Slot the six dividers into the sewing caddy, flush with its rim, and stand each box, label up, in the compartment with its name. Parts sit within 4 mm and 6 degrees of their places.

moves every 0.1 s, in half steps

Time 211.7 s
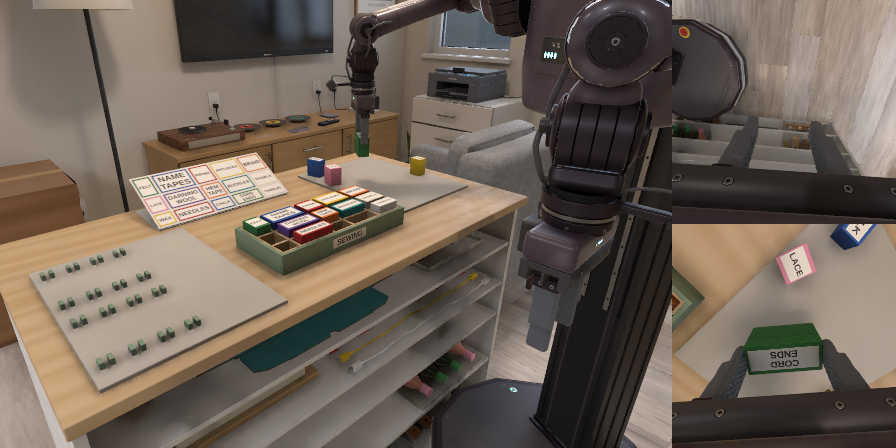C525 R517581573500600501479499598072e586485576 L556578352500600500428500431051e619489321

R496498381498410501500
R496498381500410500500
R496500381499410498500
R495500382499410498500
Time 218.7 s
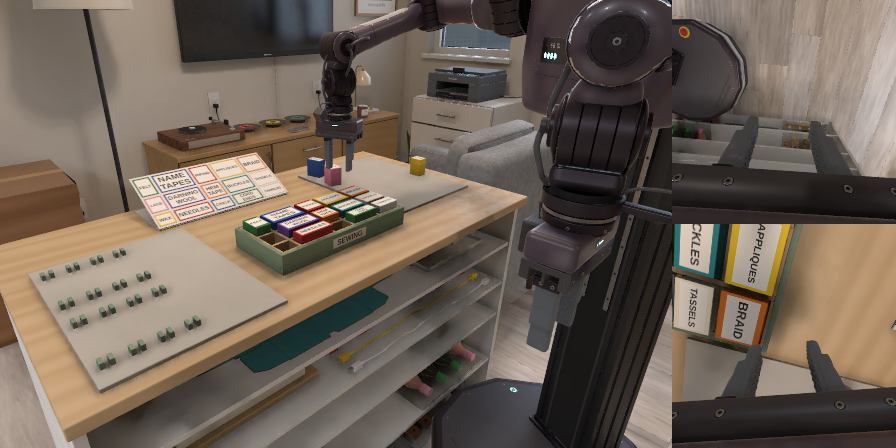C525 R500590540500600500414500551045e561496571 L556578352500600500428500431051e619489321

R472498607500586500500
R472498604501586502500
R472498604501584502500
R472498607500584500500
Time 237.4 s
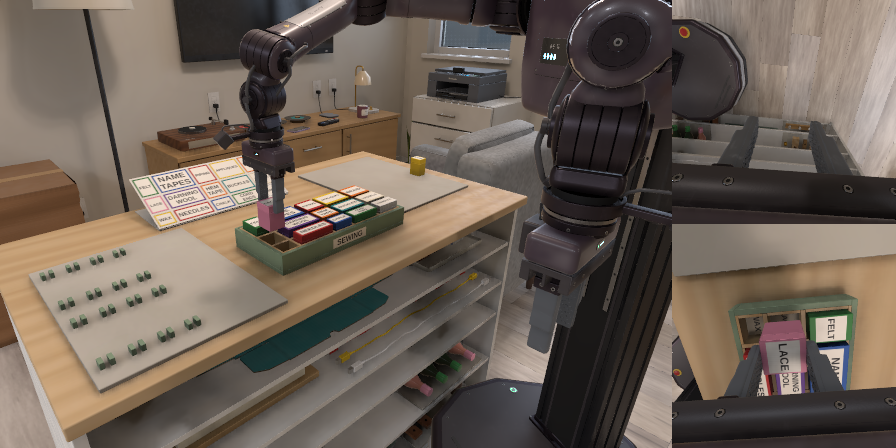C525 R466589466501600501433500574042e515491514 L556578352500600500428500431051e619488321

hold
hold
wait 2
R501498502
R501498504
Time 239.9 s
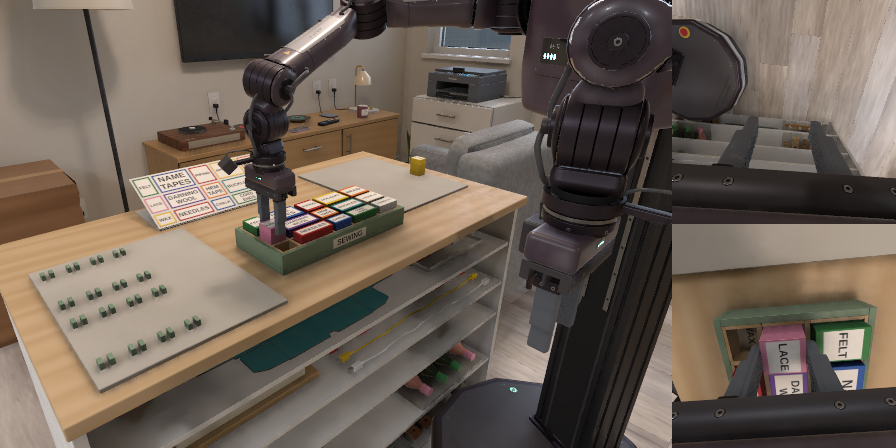C525 R466601466500600500432500573042e514497513 L556578352500600500428500431051e619488321

R503502500
R503504500
R503506503
R503506503
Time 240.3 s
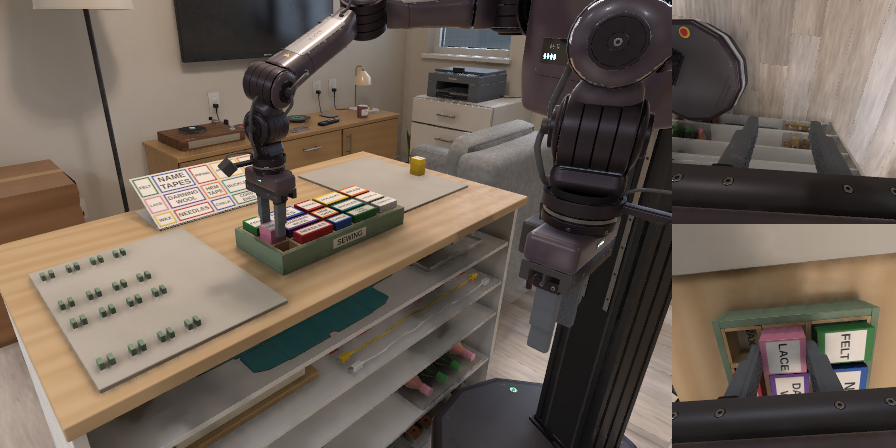C525 R466602466500600500432500574042e514498512 L556578352500600500428500431051e619488321

R501508502
R503508500
R503508500
R501508502
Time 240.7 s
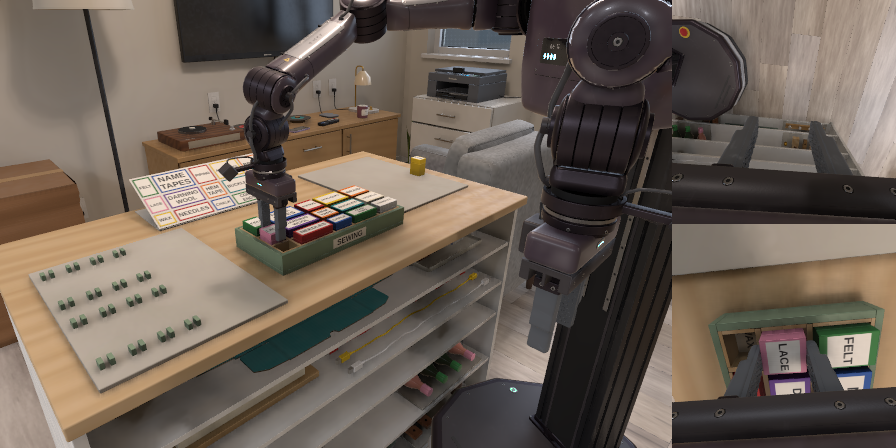C525 R466604466500600500432500574042e514499512 L556578352500600500428500431051e619488321

R501506502
hold
hold
R503498503500500500503
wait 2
R503490500
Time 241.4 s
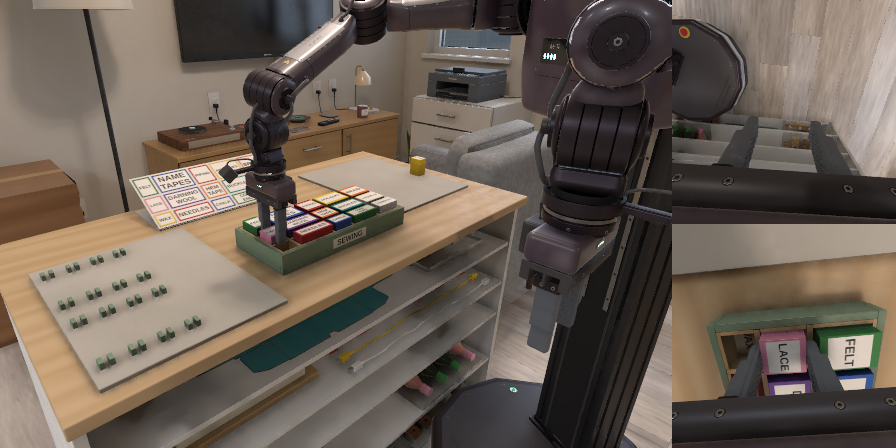C525 R466605466500600500432500574044e514499511 L556578352500600500428500431051e619488321

R503482500
R503476503
R508472509
R517460522
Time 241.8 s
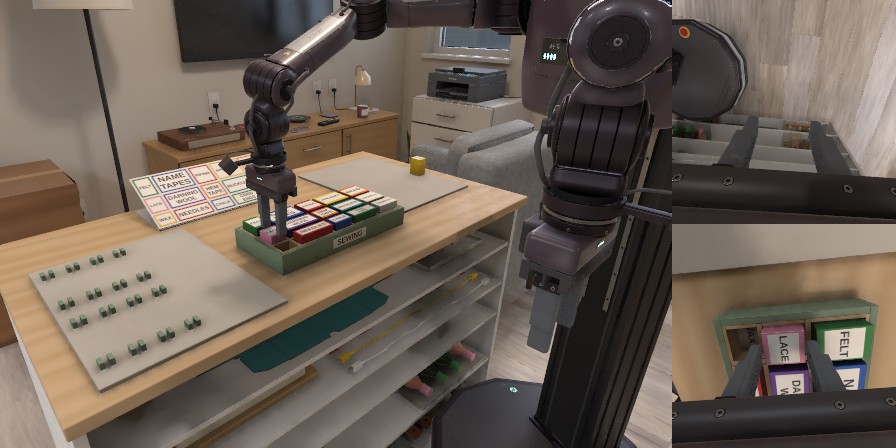C525 R467600467500600500432500574045e515497514 L556578352500600500428500431051e619488321

R530454540500500500506
R547466565
R562486586
R570498598e543486598
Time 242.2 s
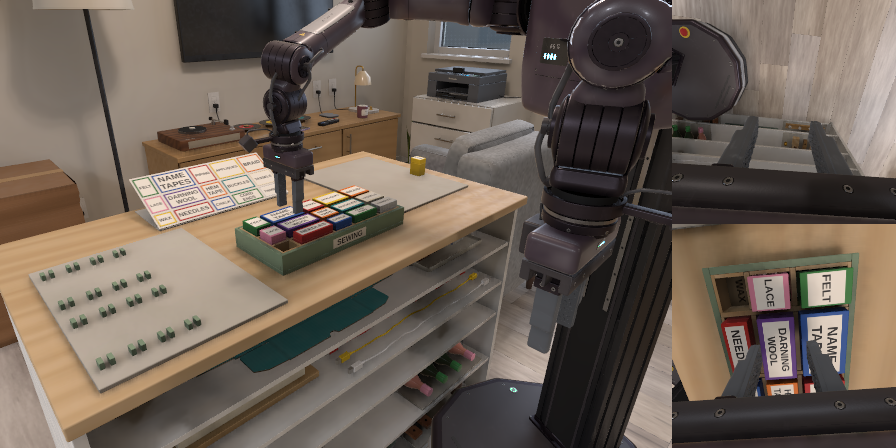C525 R476593480500600500432500574050e520492531 L556578352500600501428501431051e619488321

R574500603
R577500603
R577500603
R576500601
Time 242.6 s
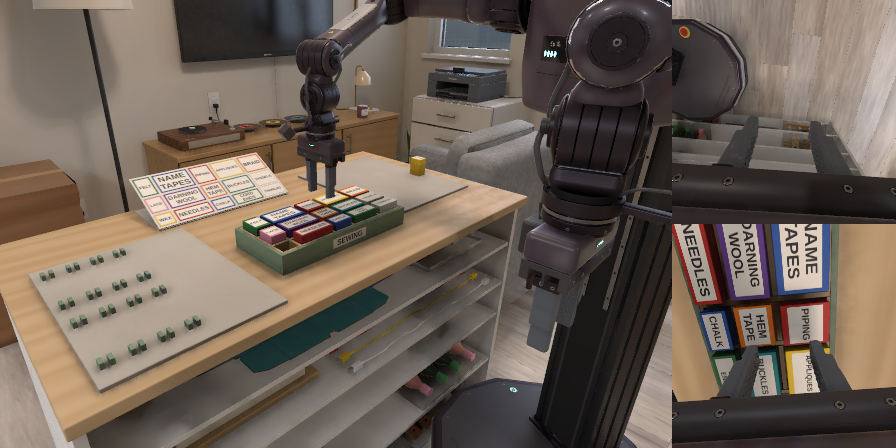C525 R492593503500600500432500574051e535491554 L556578352500600500428501431051e619487321

R574500603
R576500604502498499500
R576500601
R576500601
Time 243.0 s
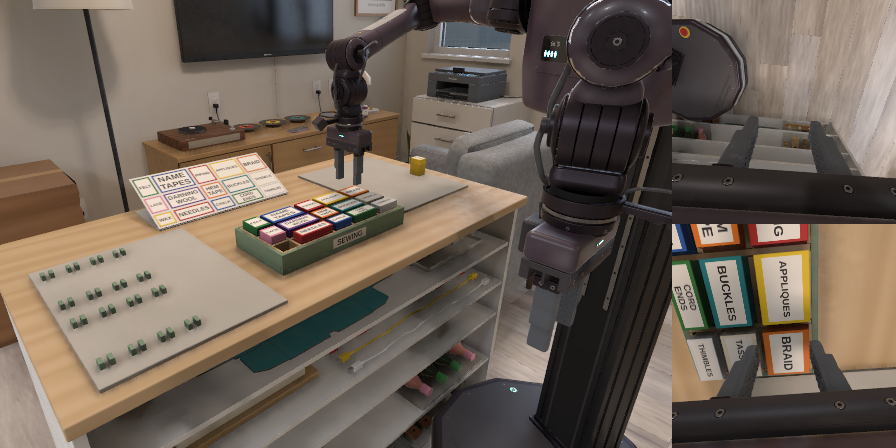C525 R508593525500600500432500573051e559495570 L556578352500600500428500431051e619487321

R576498601500500500500
R576498601
R576500601e613494513
R577500603e603480502
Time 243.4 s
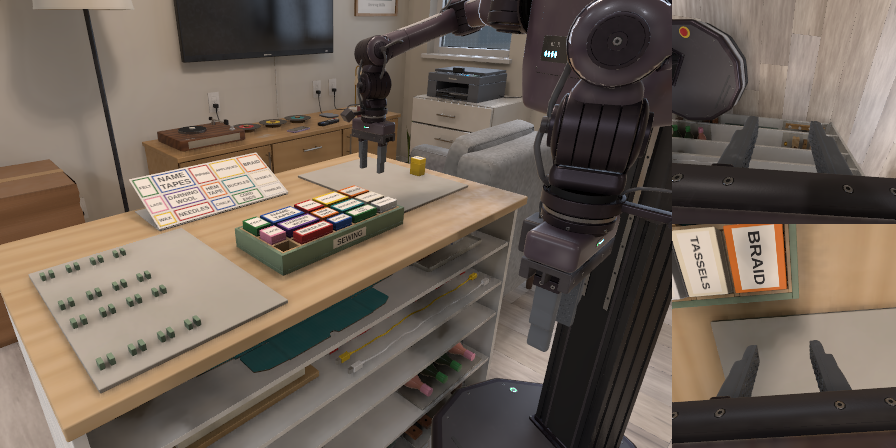C525 R525594548500600500432500573051e587498577 L556578352500600500428500431051e619488321

R577498603
R574498600
R576500601e579482484
R576500601500498500500e566486482
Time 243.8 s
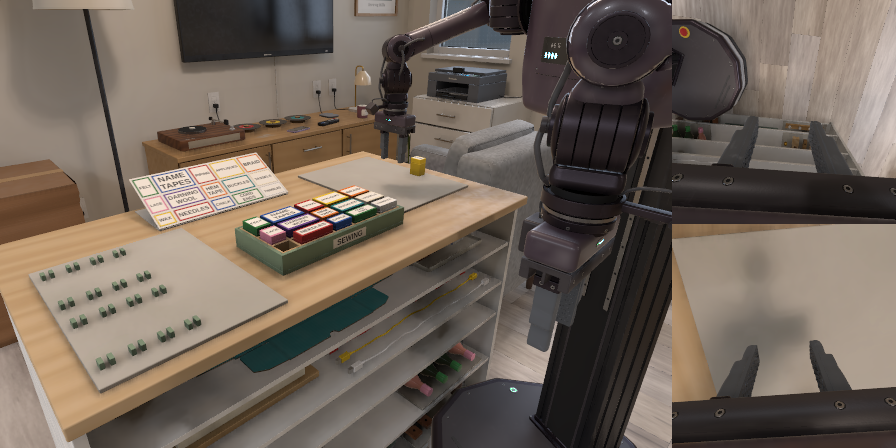C525 R541593571500600500432500573051e608493574 L556578352500600500428500431051e619488321

R574500600e554484482
R573500598e546482483
R571500592e522466489
R560506578e495452497
